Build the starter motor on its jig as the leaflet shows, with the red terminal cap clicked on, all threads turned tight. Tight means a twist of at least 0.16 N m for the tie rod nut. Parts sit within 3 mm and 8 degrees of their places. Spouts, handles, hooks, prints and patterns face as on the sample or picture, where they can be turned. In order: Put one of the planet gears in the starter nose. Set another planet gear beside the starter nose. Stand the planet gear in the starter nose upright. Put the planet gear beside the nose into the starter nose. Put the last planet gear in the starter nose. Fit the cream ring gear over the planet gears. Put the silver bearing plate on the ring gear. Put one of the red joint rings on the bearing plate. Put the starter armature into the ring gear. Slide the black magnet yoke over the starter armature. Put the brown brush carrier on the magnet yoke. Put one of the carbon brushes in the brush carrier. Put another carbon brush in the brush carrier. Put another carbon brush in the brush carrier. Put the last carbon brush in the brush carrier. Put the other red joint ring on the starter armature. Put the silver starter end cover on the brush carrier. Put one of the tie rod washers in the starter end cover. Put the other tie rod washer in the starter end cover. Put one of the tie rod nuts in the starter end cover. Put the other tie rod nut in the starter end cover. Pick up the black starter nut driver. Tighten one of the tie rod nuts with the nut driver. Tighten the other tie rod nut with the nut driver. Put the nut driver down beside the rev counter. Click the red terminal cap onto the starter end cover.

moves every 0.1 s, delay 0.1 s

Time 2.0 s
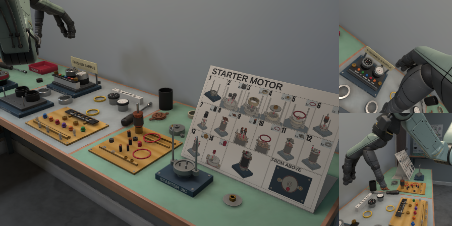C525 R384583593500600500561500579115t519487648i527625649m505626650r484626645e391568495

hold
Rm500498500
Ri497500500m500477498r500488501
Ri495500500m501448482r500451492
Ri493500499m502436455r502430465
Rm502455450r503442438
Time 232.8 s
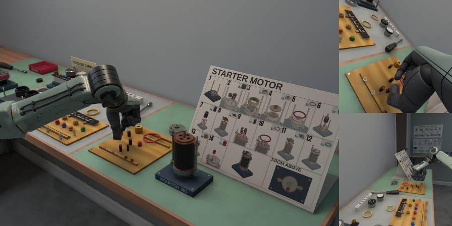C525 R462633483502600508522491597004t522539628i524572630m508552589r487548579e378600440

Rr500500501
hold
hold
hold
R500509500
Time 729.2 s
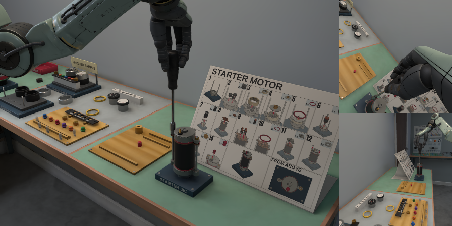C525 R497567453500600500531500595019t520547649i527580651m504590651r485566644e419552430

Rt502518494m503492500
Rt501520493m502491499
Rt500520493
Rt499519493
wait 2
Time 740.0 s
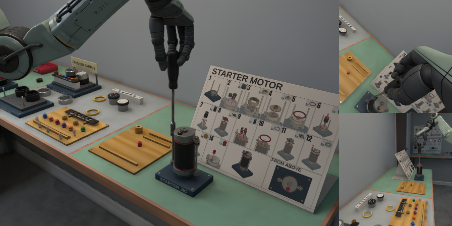C525 R497567455498600496550504586031t518536649i527582649m505590650r485558640e416555433

Rt502515498m500493500
Rt502516497i500495500m500493500
Rt503520494i500494500m499492499
Rt503522493i500495500
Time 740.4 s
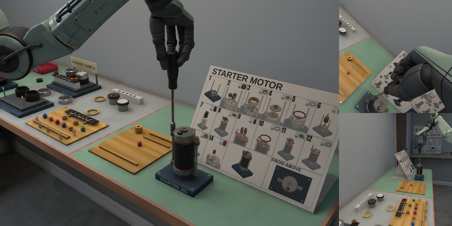C525 R498567455498600496550504586020t520544649i527579651m505587651r485558640e416555433

Rt502522493
Rt501522491i500495499
Rt500523491
hold
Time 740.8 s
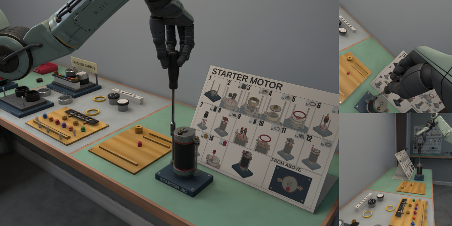C525 R498567455499600497550504586015t521550648i528579652m503589652r485558640e416555433

hold
R500501501499510500500
R500501503499521500500
R500501505499532499500
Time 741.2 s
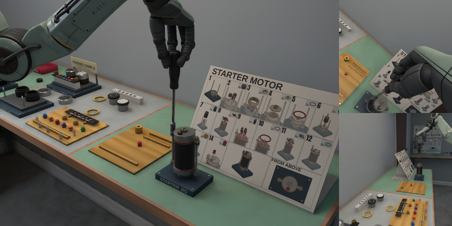C525 R498567456498600496562504578013t519552648i528577651m504591652r485559640e413557434

R501501506499540499500t499503498
R502501505499536499500t501504496i500498499r500496498
R502501503499527499500i499500500r500493496
R502500502499515499500t505512495i499503501m500491498r500492495
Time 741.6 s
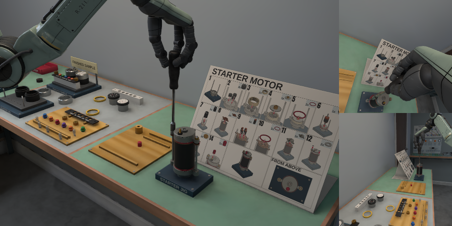C525 R498567458498600497591503542014t516547647i528573650m504587652r485559640e407562439

R501500501t506518493i500501501r501493496
Ri500497500r501498499
hold
Rt497486504i500505500m502505499r499506504
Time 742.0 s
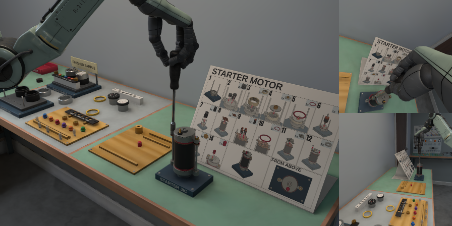C525 R498567458498600496594503534011t520551646i527574651m504588652r485553636e406563441

Rt497480504i499505500r497508505
Rt497479504i498505500m503505499r497509505
Rt498485501i499505500m501503498r497507504
Rt499496500i501505500m500498498r500502502
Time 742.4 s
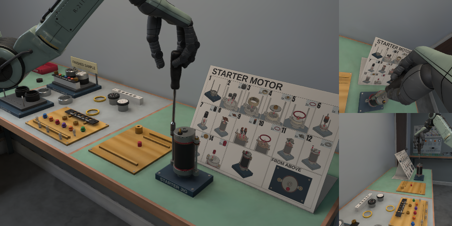C525 R498567458498600496594503534035t517532650i526579651m507594651r483561641e406563441

Rt500502499i502505500m498495499r501498501
Rt500505499i501504499
Rt501506499i500500499m499498500r501499500
Rt501506500i500498499r501501500
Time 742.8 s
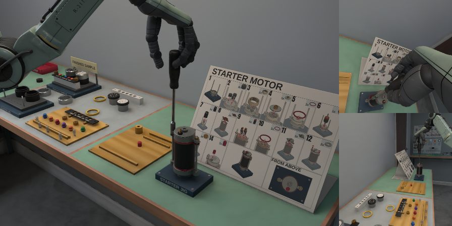C525 R498567458498600496594503534035t517533649i527585650m505590650r483561643e406563441

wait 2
Rt500502500r500501500
Rt501502499r500501500
Rt501502499
R499500499500495500500t500502500r500501500
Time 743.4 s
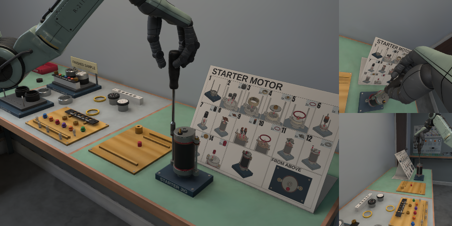C525 R498567458498600496594503534028t517539649i528583650m505590650r484562643e406563441

R498500497501487500500t500501500
R498500495501476500500
R498500493501467500500
R498500492502462500500
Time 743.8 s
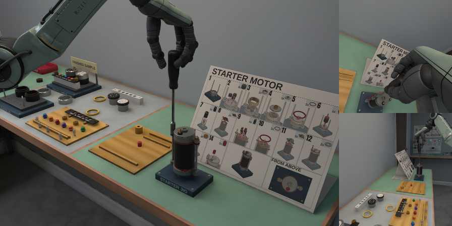C525 R497567457499600496582503558027t518541648i528583650m505590650r484563643e409561436

R499500492502460501500
R500499493502465501500
R500499495501474500500
R499499498501484500500
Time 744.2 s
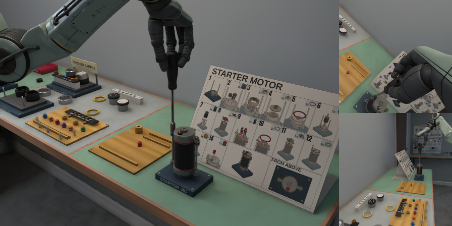C525 R497567454500600498544501590027t518541648i528583650m505590650r484563643e416555432

R499499499
hold
hold
Rm500499500
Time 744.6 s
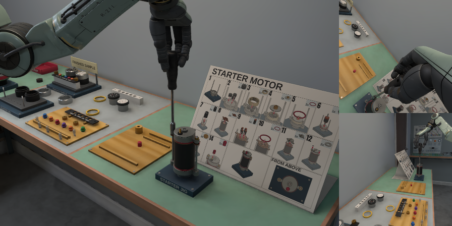C525 R497567453501600499531500595027t518541648i528583650m505590650r484563643e418553430

Rt502513498i500495501m500497500
hold
Rt502515497i500495500m500497500
Rt502518495i500495500m501494499
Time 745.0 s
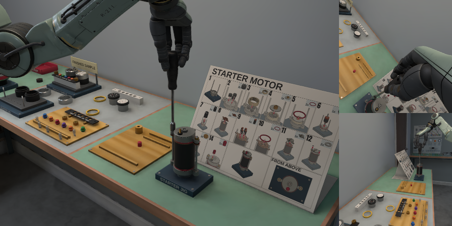C525 R497567453500600499531500595021t519546648i528581651m505590650r484563643e418553430

Rt503521493m501491498
Rt503521492m501489497
Rt502521492
Rt501520492m501489497
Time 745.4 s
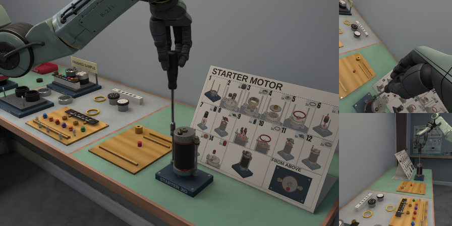C525 R497567453501600500531500595018t520550648i528582652m505592651r484563643e418553430

hold
hold
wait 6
R500500501500508500500
R500500502500518500500
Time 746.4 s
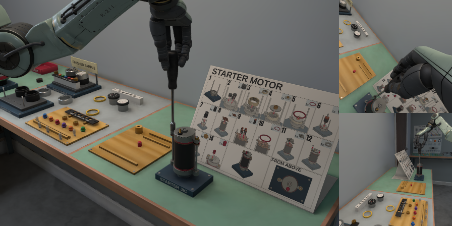C525 R497567453501600500531500595018t520550648i528582652m505592651r484563643e418553430

R499500504499528501500
R499500505500535501500
R500500504500531500500t499501499
R501500503500523499500t499500498i500499500r501498500
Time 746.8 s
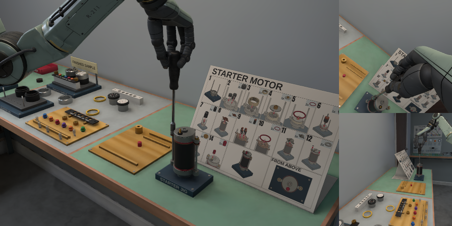C525 R497567455499600500565501576012t520554647i528577652m506592651r484564644e411559433

R501500501500513499500t500501498r501496500
Rt501505497i500497500r502495499
Rt502512496
Rt502514495m500492498
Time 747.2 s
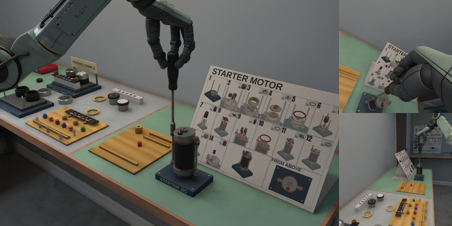C525 R497567455500600500580500560016t518547647i528576652m507588650r485563644e408562435

R500500501499502500500
R501500502500512500500
R501501503500523500500
R501500503500528500500
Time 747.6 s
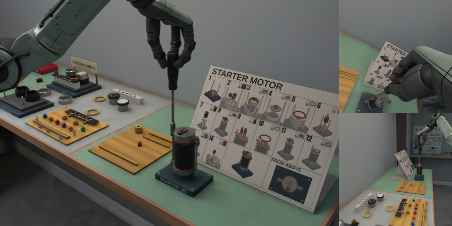C525 R497567455500600500584500554015t519547647i528574652m507588650r485563644e407562436

R502500503500527500500m500491498r498500499
R502500502499517500500i500501500m500491497r498501499
R501500501499506500500m500490497r498501499
Rt504512496i500501501r499499498
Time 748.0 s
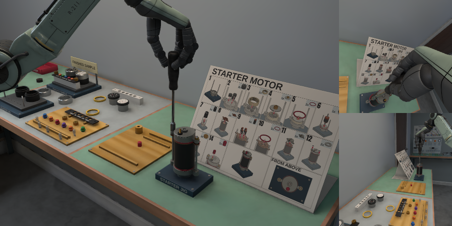C525 R498567457500600500598500522012t517549647i528572651m507588650r483565644e404564441

Ri500497500r501498498
Rt505517494i499494498m497493500r502494497
Rt506521491i499490497m497494501r502496499
Rt507523490i499492498r502494498
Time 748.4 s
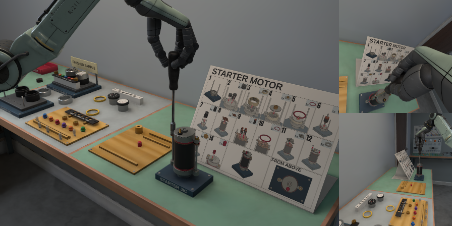C525 R498567457500600500598500521011t517550647i528571651m507588650r484563642e404564441

Rt508524488i499495499r502494498
Rt508524488i499496499m499492500r501493498
Rt508524488i499496499
Rt508523488i499497499m498492500
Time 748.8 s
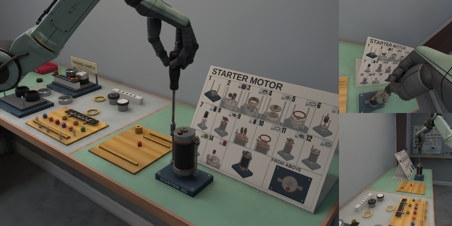C525 R498567457500600500598500522008t520554645i528570651m505590653r485559642e404564441

hold
hold
Rt498505499r499505500
Rt497509498m499493500
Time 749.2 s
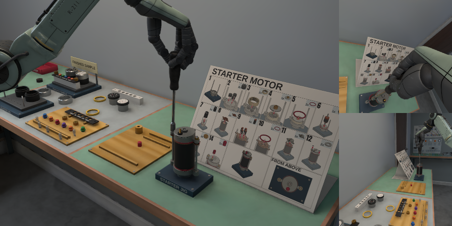C525 R498567457500600500598500522002t526560643i527572651m503590654r485557641e404564441

Rt497511497m498493500r498505500
Rt496511497r498506501
R500501500500503501500t498507497r499505501
R501502500500514501500t500503498r501504502
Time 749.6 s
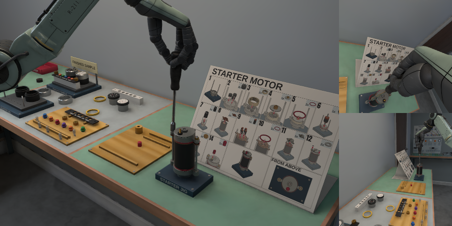C525 R498567457500600500598500521003t523561644i527573652m501592655r483561641e404564441

R502502501500527501500t501501498r501502502
R504502502499536501500t500503497r502498501
R505502503499541500500t500506495m500492499r502495500
R504502503499531500500t500509494m499493500
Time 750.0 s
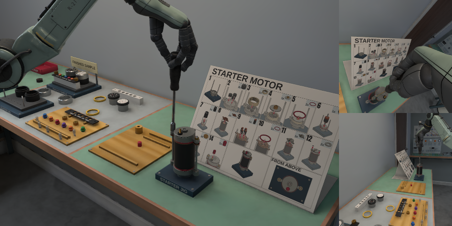C525 R499567457500600501598500479006t523556645i527569651m501592655r484565643e404564448

R503502501499514500500t501514493r502492498
R501502499t501518492m498493500r501490495
Rt500516494i499500500
hold
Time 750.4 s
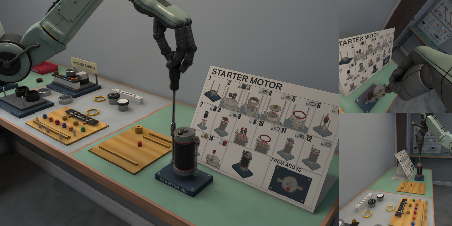C525 R500567457501600500592499460006t523555645i527568651m499593656r484565644e404563450

R501502501500507501500t499514495m499493500r501490495
R502502500500515501500t498515494
R504502500500525501500t498507497r501496498
R505502499500535501500m500492500r501495497
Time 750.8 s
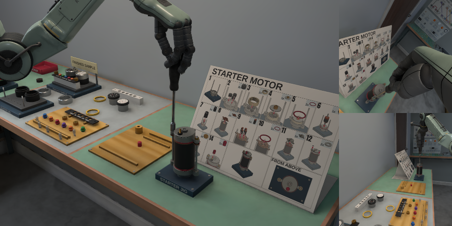C525 R500567458500600501588500452006t522557645i527569651m497593657r484563643e406562452

R504502499499529500500t499507497i499498500m499493500r502493496
R502501500499513500500r502491495
Ri500498499m499493500r501494497
Rt501513494r500496499
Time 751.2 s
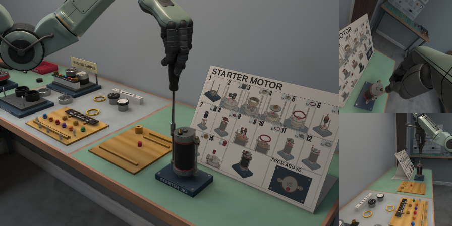C525 R502567458501600500565500424006t520556645i526569651m495592658r485558640e410558457

Rt502519491r500500501
R500501500500501500500t503522489m501496500r500503503
Rt503522488m501494500r500505503
Rt501503499i500505500m503506499r499507504
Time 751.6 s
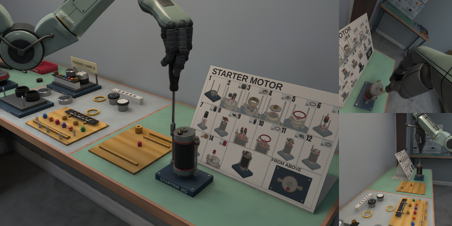C525 R502567457501600500565500424005t521559644i527571651m493593659r485560642e410558457

Rt499488502i500505500m504506499r498508504
Rt500486503i500505500r498507503
Rt498485503i500505500m502502500r500501500
Rt497485503i500505500m501502500r501496498
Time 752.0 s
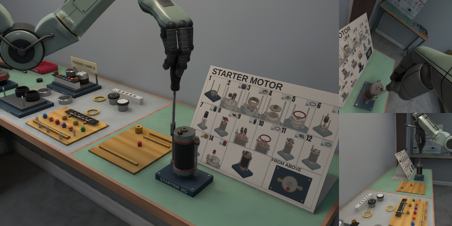C525 R502567457501600500564500423020t521550646i527577651m497601658r483570647e410558457

Rt497490502i500505500m502503499r501494497
Ri499505499
Rt500499500i499505499m503502499
Ri499505499m503502499
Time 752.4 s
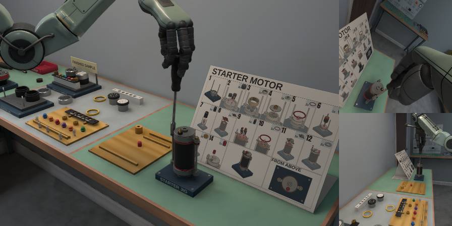C525 R502567458500600500564500423036t518539648i527581651m498605657r484564644e410558457

Ri500505499m503502499
Ri501505499m502502499
Ri502505500m502502499
Ri501501501
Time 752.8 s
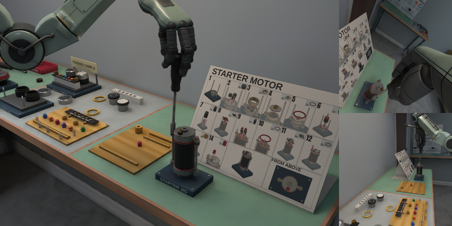C525 R502567457500600500564500423040t518539648i527587649m501608656r484564644e410558457

Rt500499501i500499501m501501500
Rt499498501m504497499
Rm503488500
Ri500499500m502488499
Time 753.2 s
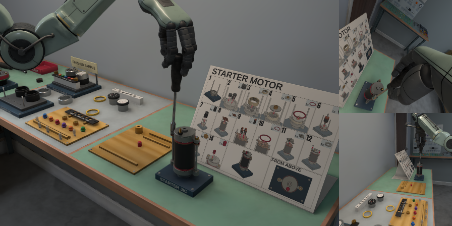C525 R502567458500600500564500423042t518538648i527588650m503609656r484564644e410558457

Rm500488499
Rm500493498
Rm500492498
Rm500491498r501501500
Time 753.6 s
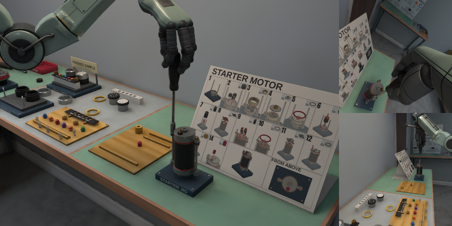C525 R502567458500600500564500423035t517537649i527587650m505595654r484563643e410558457

Rm500489498r501502501
Rm499489497r501503502
Rr500506503
Rr499508503
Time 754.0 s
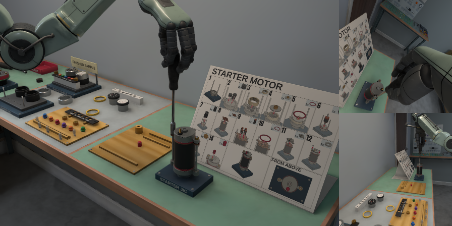C525 R502567458501600500564500423033t517537649i527587650m505591653r485561643e410558457

Rr498509503
Rr497509503
Rm500493498r497508503
Rm500497500r500498499
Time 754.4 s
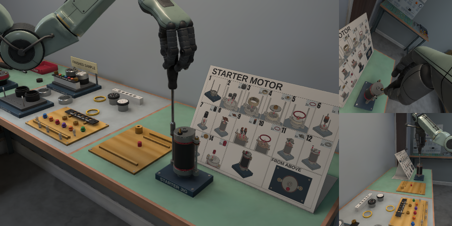C525 R502567458501600500564500423030t517537649i527587650m504584651r483568645e410558457

Rt501500500r502495498
Rt501500499r502494498
Rt502501499m500498499
hold
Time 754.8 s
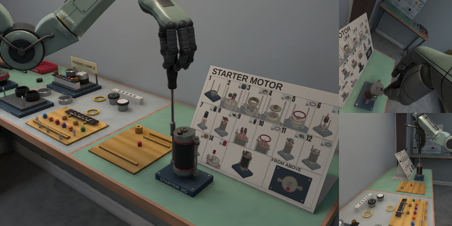C525 R502567458500600500564500423030t518536648i527587650m504582651r484565644e410558457

Rt502502499
R500500500500498500500
R501500500500489500500
R501500500500479500500
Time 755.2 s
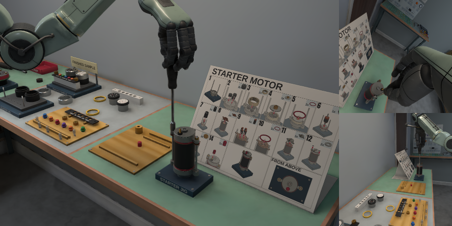C525 R502567458500600500565500424029t520536648i527587650m504582651r484564644e410558457

R499500501500467500500
R496500501500458500500
R495500500501456500500
R494500500501456500500
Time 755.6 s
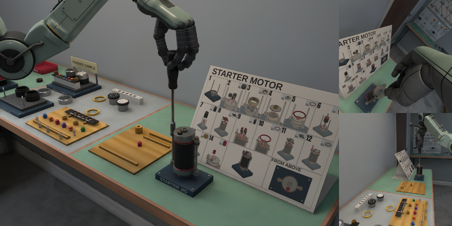C525 R501567458500600499592500462029t521537647i527587650m504582651r484564644e405562451

R494500499501456500500t499499502
R495500497501456500500
R496499496501457500500t499499501
R498499494501458500500
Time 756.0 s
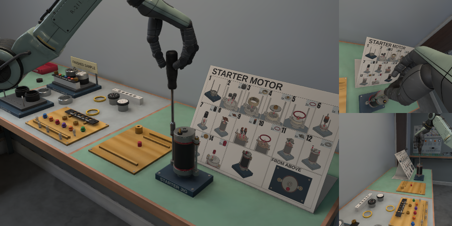C525 R499568458500600499596500527029t520536649i527587650m504581650r484564644e404564441

R500500493501464500500
R502500494501473500500
R502500496501483501500
R501499497500491501500
